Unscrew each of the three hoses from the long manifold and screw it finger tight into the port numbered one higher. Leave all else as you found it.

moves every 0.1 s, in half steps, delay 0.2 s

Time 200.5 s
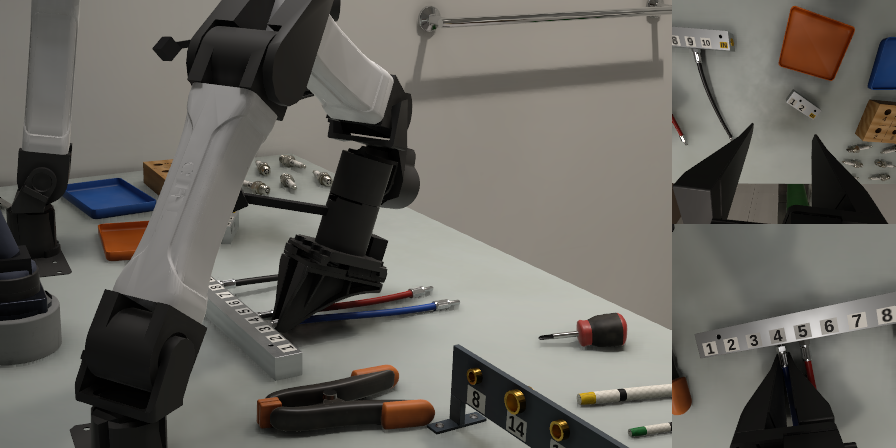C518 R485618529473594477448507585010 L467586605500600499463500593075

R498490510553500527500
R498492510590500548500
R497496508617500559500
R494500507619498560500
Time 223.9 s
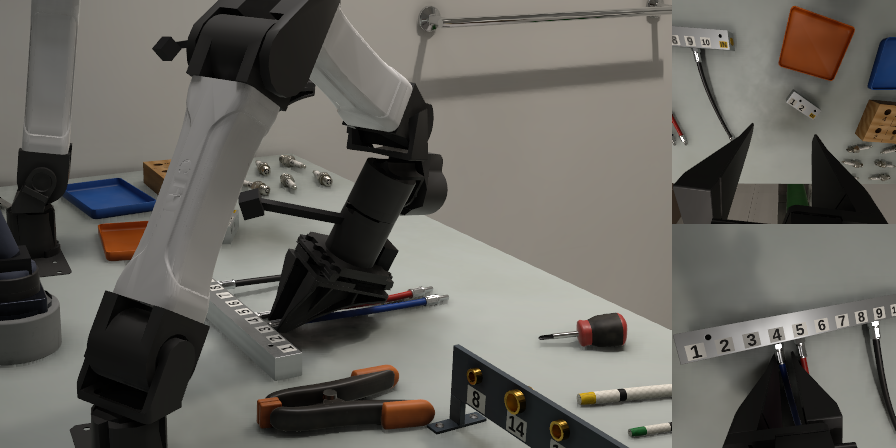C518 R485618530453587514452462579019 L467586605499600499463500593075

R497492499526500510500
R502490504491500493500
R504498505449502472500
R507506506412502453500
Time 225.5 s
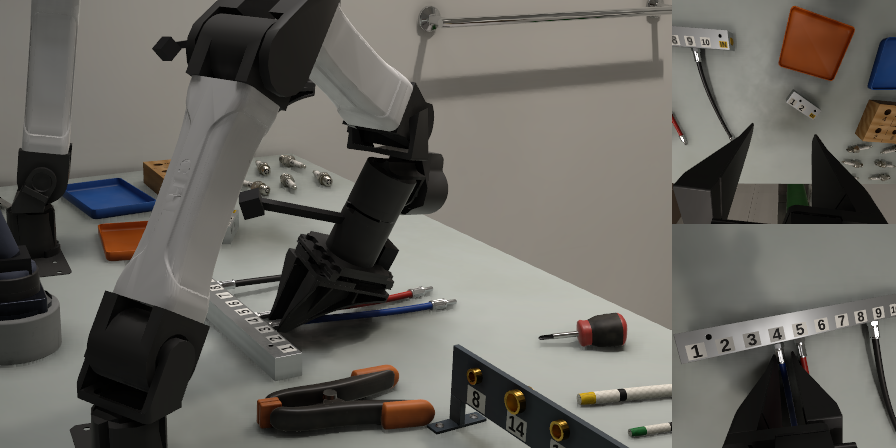C518 R485618530453587514452462579019 L467586605499600499463500593075

R499490498526500510500
R503486503491500493500
R506494504451502473500
R508502503414504452500
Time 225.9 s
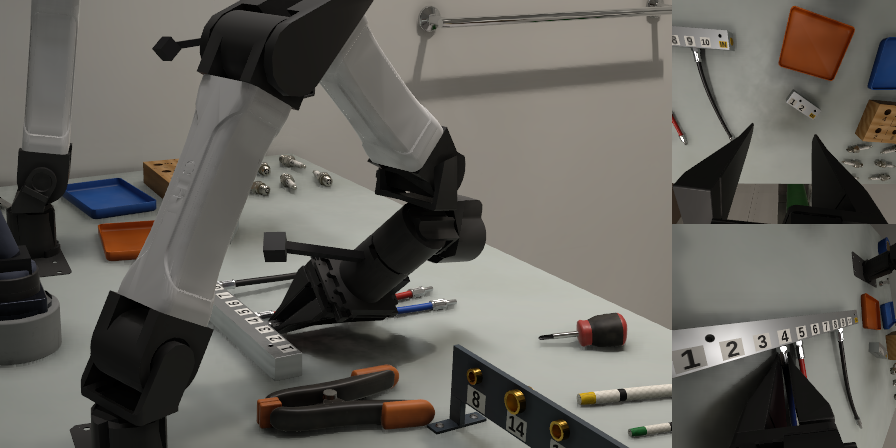C518 R484619530440570539460432561010 L467586605499600499463500593075

R508502503391504438500
R509500505390504436500
R508498508410504447500
R507498510442504462510
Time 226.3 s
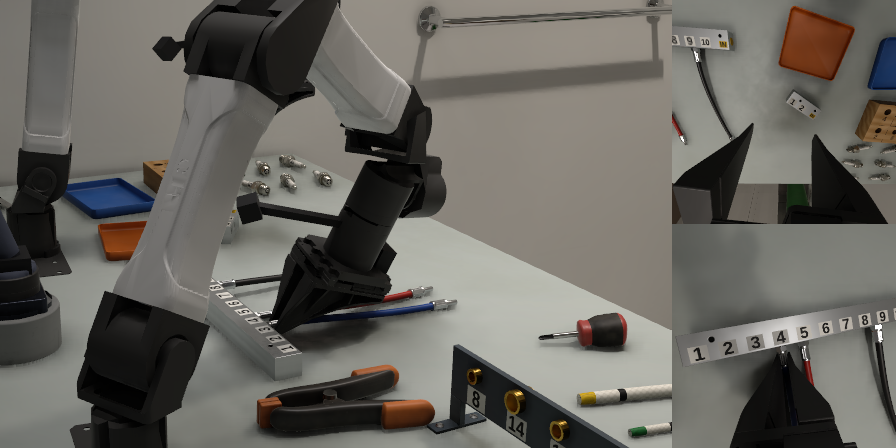C518 R484619529461592498448480583010 L467586605499600499463500593075

R502492514484502483509
R501488513516502502500
R500492511555500526500
R499492509590500546500
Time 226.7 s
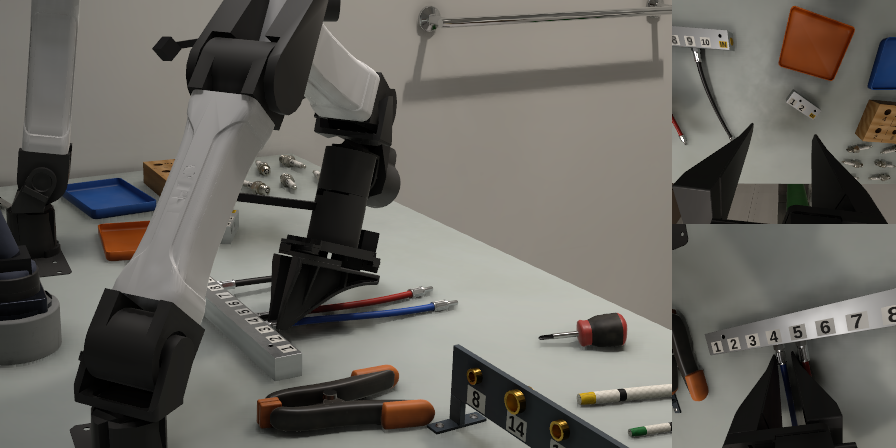C518 R485618529479592469449517584019 L467586605499600499463500593075

R498496505615500559500
R494498501619498560500
R489502496599496547500
R489500494565498529487
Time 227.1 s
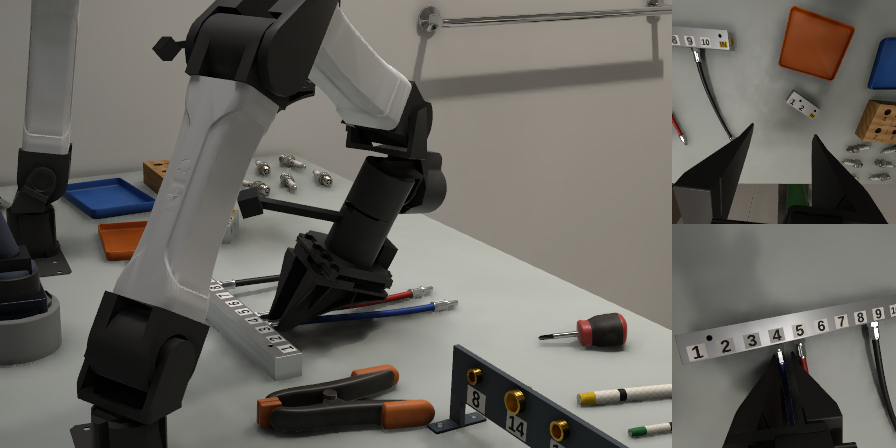C518 R485618530453587514452462579019 L467586605499600499463500593075

R497490499525500509500
R502488504490500491500
R504496505449502472500
R507504506412502453500
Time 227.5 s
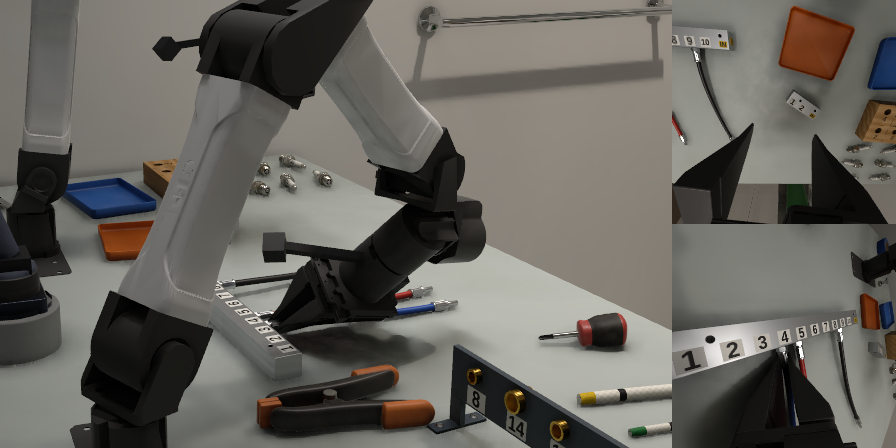C518 R484618530440570540460431561010 L467586605499600499463500593075

R507504506391502440500
R505500507390504436500
R505500507414504448500
R504498509445504463510
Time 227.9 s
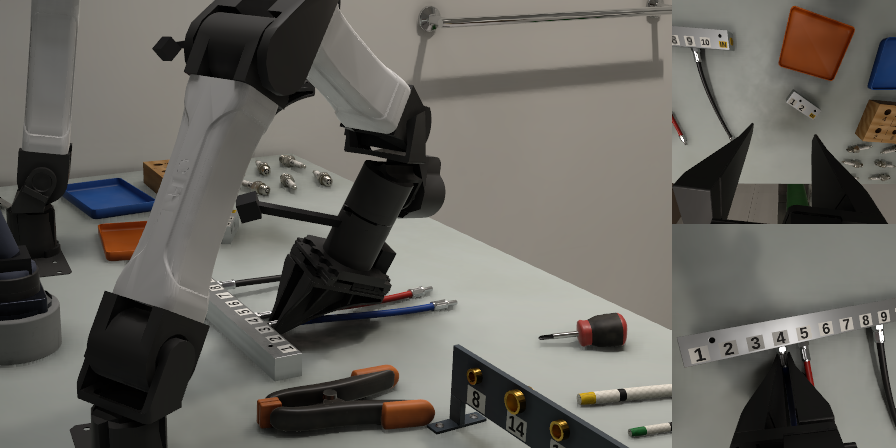C518 R484619529462592497449482584010 L467586605499600499463500593075

R502494514482502484509
R503488516517502504500
R501492513553500527500
R503492507590500546500
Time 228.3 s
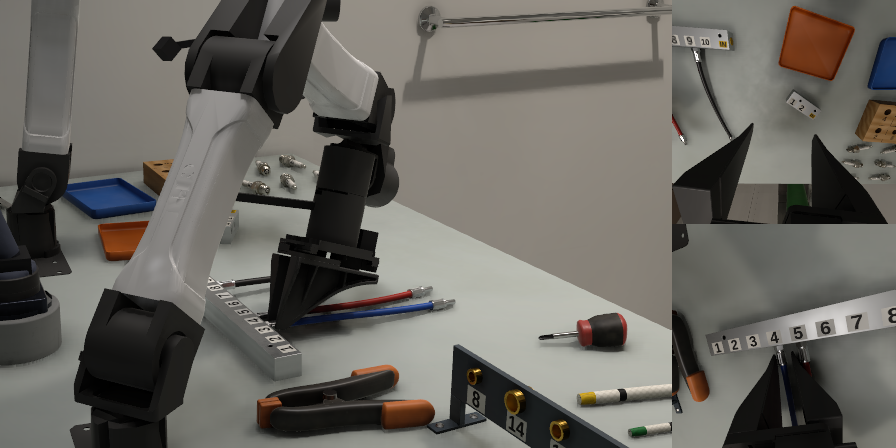C518 R485618529479593468449517585019 L467586605499600499463500593075

R500496504614500558500
R494498501621498559500
R490500498598496545500
R491500495568496532487
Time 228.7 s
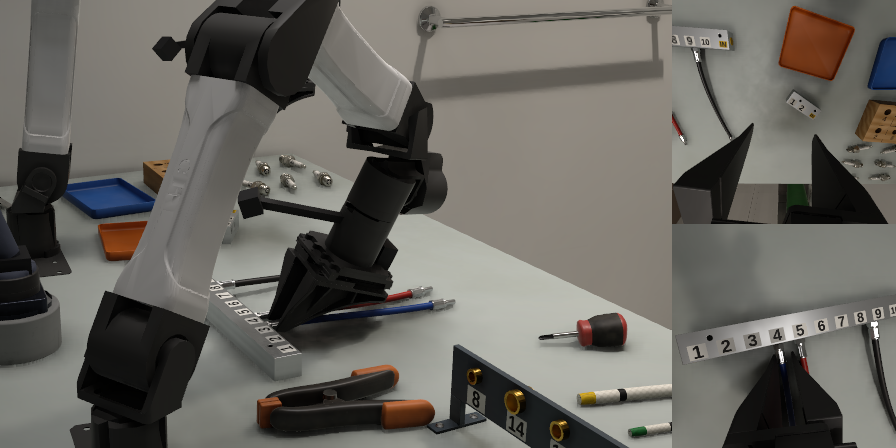C518 R485618529453587514452462580019 L467586605499600499463500593075

R496496495538498516500
R498496496518500507500
R497498497
hold
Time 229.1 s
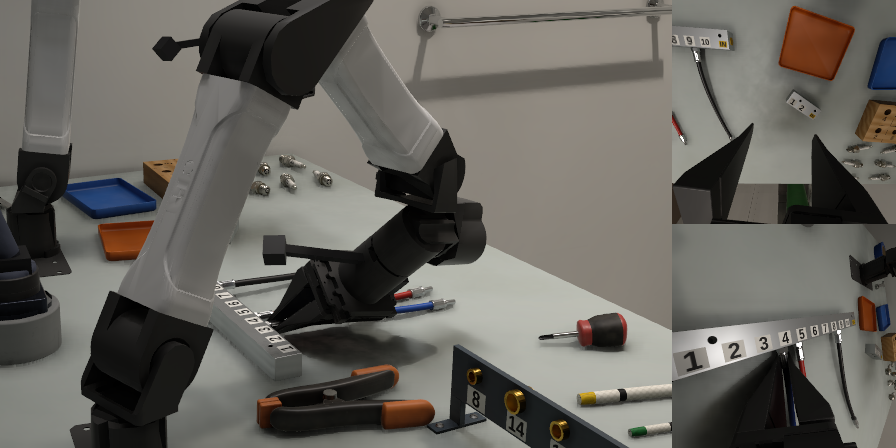C518 R484618529439568542461429558010 L467586605499600499463500593075

hold
R500492500492500497500
R502488506476500489500
R507496506441502469500
R508504508411504451500
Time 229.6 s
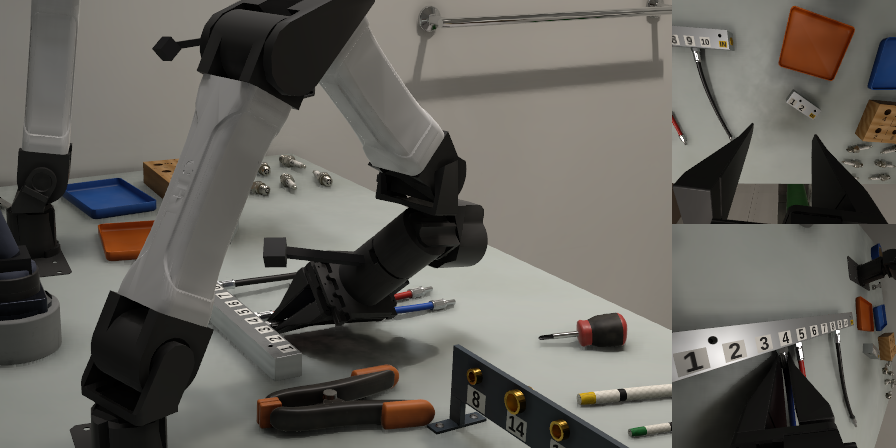C518 R484618529439567542461429558010 L467586605499600499463500593075

R508504509393504437500
R508502509390504436500
R507502510414504446500
R506500513445504463510
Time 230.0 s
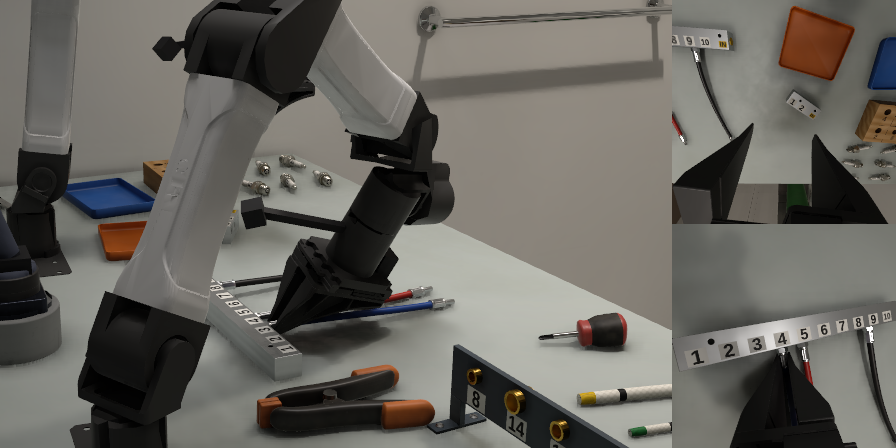C518 R484619528457590505450472582010 L467586605499600499463500593075

R504496515484502483509
R505490517517502504500
R501492513555500526500
R501494513591500546500
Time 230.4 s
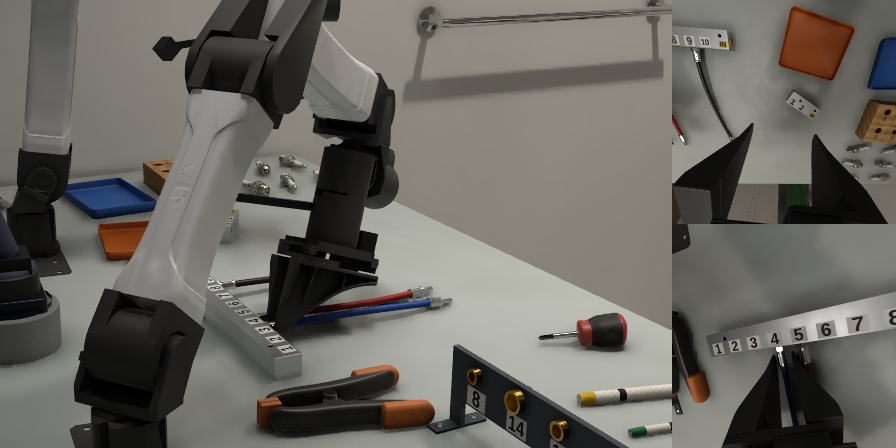C518 R485618528479592468449518584019 L467586605500600499463500593075

R498494510616500557500
R495496504619498558500
R491502499598496545500
R492504497567498530487
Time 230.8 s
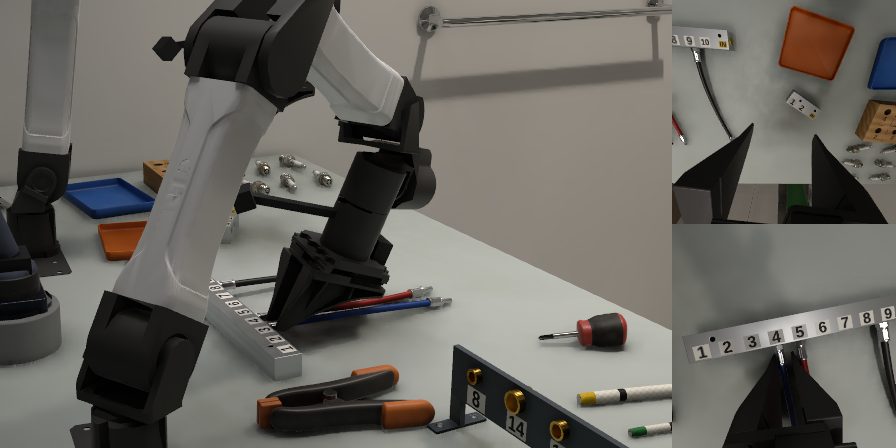C518 R485618529457590505451472583019 L467586605499600499463500593075

R500494500528500510500
R504488505492500492500
R507496506450502474500
R510504509414504452500
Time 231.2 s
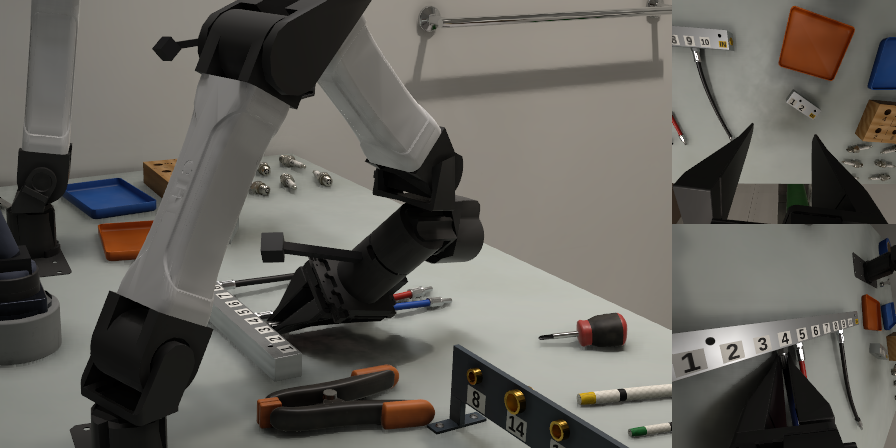C518 R484619529440570539460431561010 L467586605499600499463500593075

R510504509393504439500
R510500509392504436500
R509500511414504448500
R508498514447504462510
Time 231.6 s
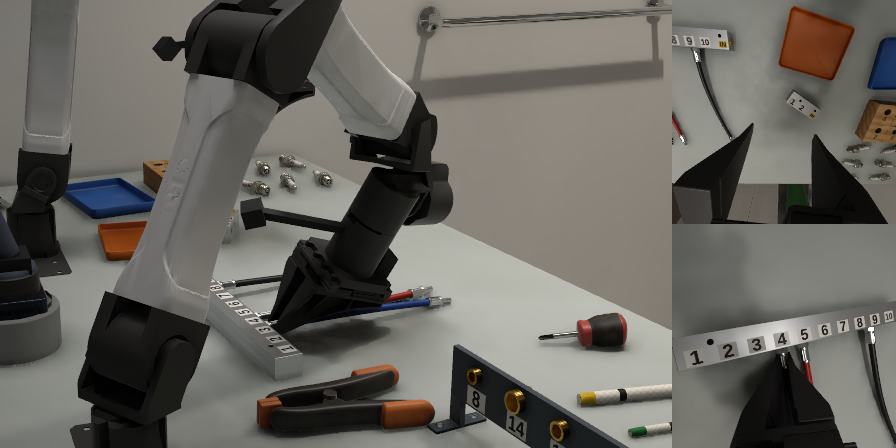C518 R484619529457590504449472582010 L467586605499600499463500593075

R503492518484502483509
R503486518518502501500
R501490513555500526500
R502492510591500546500
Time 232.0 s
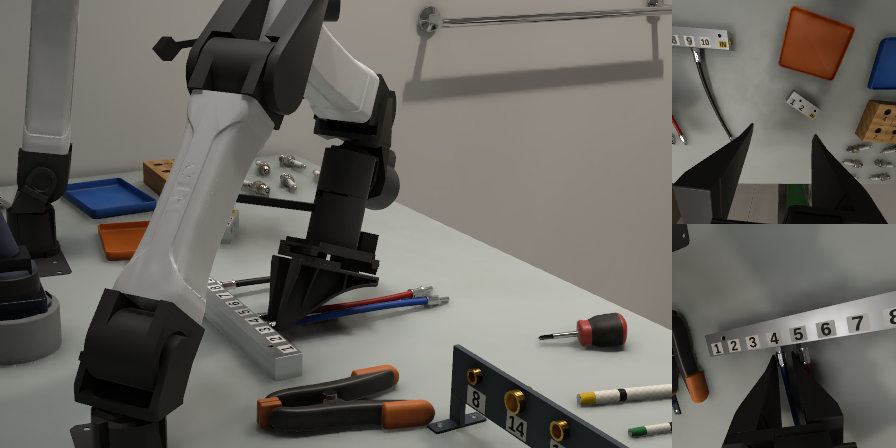C518 R485618529479592468449518584020 L467586605500600499463500593075

R499494507617500559500
R494496502619498560500
R490500498598496545500
R491500493567498530487
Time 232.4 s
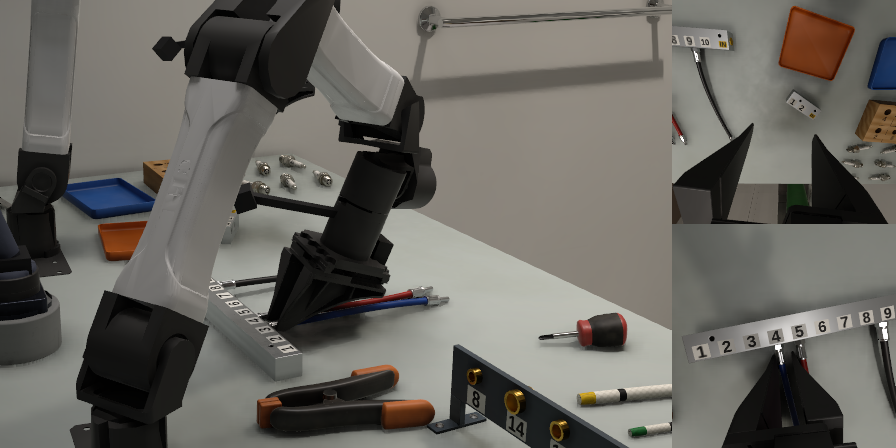C518 R485618529458590506451472582019 L467586605499600499463500593075

R495498493537500515500
hold
hold
R496496495503498501500
